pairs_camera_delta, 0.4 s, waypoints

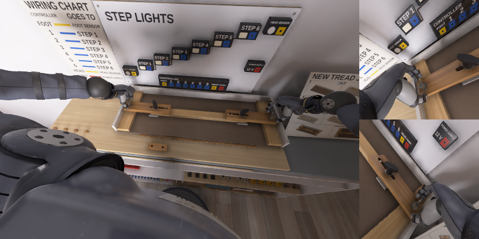R 443 -21 622, 0 56 83, -25 -80 55, 44, tips 15 17 124, 24 76 125, 6 76 125, -10 40 66, -22 39 59. L -258 -85 666, 0 55 83, -2 83 -55, 44, tips 15 -18 124, 24 -77 125, 6 -76 125, -10 -40 66, -22 -39 60. Base. Head 26 56. Camera 1470, 0 -56 -83

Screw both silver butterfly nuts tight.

R: position x=+0 y=+0 z=+1 rotation rx=-0.1 ry=-20.9 rz=-31.0 grip=-14 thumb thumb_x=+0 thumb_y=+8 thumb_z=+1 index index_x=+0 index_y=-9 index_z=+1 middle middle_x=+0 middle_y=-8 middle_z=+0 ring ring_x=+0 ring_y=+0 ring_z=+0 little little_x=+1 little_y=-1 little_z=+0 | L: position x=+0 y=+1 z=+1 rotation rx=-0.6 ry=-21.6 rz=-32.4 grip=-11 thumb thumb_x=+0 thumb_y=-6 thumb_z=+0 index index_x=+0 index_y=+6 index_z=+0 middle middle_x=+0 middle_y=+7 middle_z=+0 ring ring_x=+0 ring_y=+0 ring_z=+1 little little_x=+0 little_y=+0 little_z=+0 | base forward=+0 left=+0 turn_left=+0.0 | head pan=-0.2 tilt=+0.0
